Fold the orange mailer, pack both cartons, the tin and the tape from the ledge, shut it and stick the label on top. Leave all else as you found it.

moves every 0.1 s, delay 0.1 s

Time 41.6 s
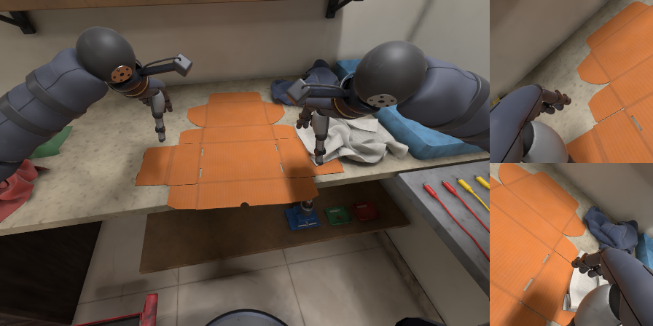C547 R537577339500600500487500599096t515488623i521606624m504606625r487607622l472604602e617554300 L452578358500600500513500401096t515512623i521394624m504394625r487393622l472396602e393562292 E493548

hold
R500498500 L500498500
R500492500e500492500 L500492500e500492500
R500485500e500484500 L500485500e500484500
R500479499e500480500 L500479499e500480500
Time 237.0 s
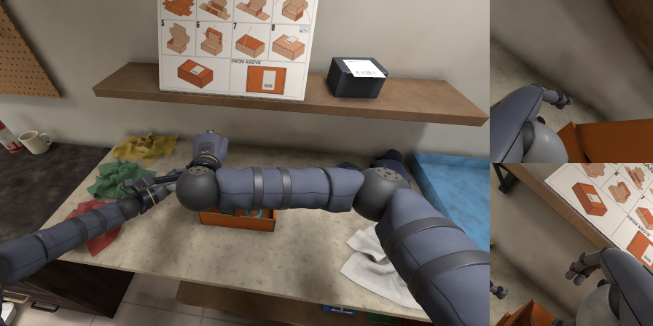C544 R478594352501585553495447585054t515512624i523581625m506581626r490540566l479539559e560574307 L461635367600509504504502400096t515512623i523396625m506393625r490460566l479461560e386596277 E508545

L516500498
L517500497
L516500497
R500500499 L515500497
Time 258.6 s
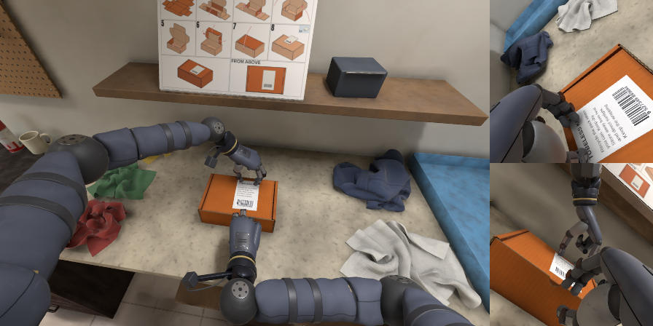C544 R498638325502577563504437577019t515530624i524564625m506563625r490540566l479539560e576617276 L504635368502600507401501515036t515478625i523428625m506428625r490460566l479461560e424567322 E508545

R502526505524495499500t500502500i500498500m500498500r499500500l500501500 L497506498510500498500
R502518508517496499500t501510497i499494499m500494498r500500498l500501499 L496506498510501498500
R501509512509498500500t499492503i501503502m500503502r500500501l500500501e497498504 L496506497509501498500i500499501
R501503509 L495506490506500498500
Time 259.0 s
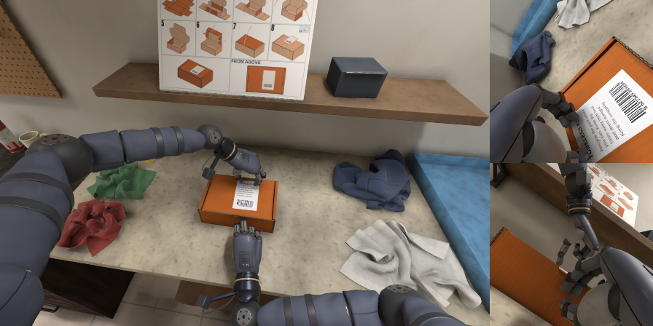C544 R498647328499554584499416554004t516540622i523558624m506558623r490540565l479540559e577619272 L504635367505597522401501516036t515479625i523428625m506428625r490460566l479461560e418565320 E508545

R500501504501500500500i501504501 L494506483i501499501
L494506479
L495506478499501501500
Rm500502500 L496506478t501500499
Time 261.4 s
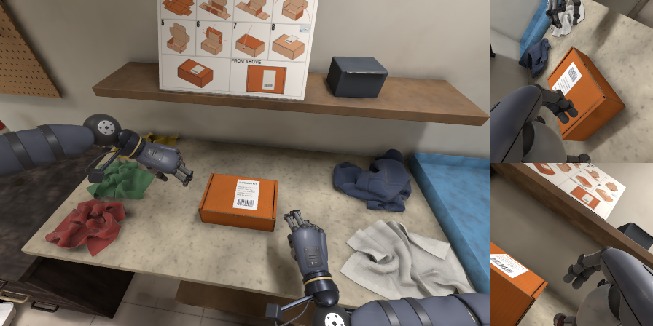C544 R533627319491564577493423563041t515519625i524574625m507575626r490540566l479539560e616597265 L449616352506596526401502516050t515485625i524420625m506421625r490460566l478461560e376554287 E508545

hold
hold
hold
hold
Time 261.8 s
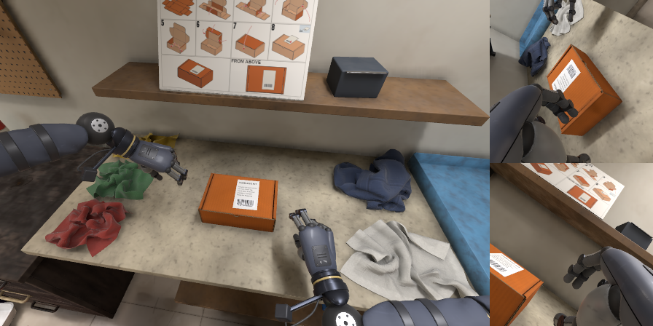C544 R535626319491564576493423564041t515519625i524574625m507575626r490540566l479539560e620594262 L446616353506597525401502516050t515485625i524420625m506421625r490460566l478461560e376553285 E508545

hold
hold
hold
hold
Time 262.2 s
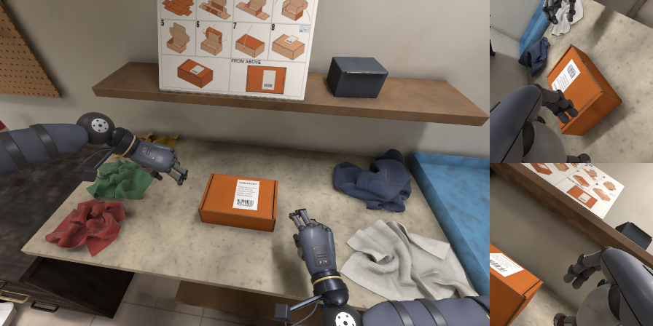C544 R535626319491564576493423563041t515519625i524574625m507575626r490540566l479539560e620594263 L446616353506597525401502516050t515485625i524420625m506421625r490460566l478461560e376553285 E508545

hold
hold
hold
hold
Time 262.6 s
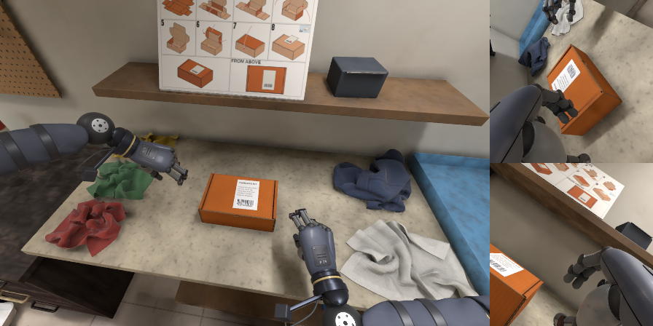C544 R535626319491564576493423564041t515519625i524574625m507575626r490540566l479539560e620594263 L446616353506597525401502516050t515485625i524420625m506421625r490460566l478461560e376553285 E508545

done
